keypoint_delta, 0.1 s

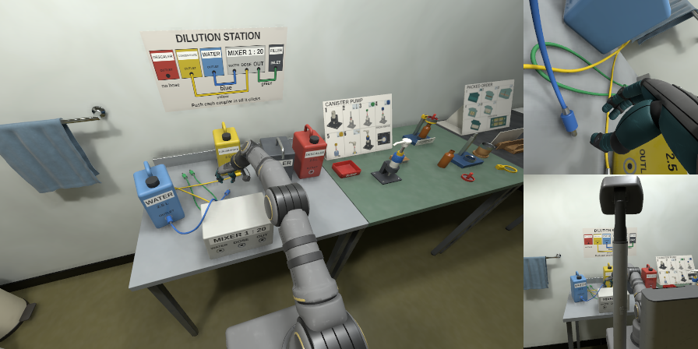R -149 588 641, -4 97 23, -99 -7 9, 31, tips 13 18 104, 20 61 106, 5 61 106. Base. Camera 658, 0 65 76, 100 0 0

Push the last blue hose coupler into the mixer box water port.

R497524493507500498499499504t500499500 B500500500
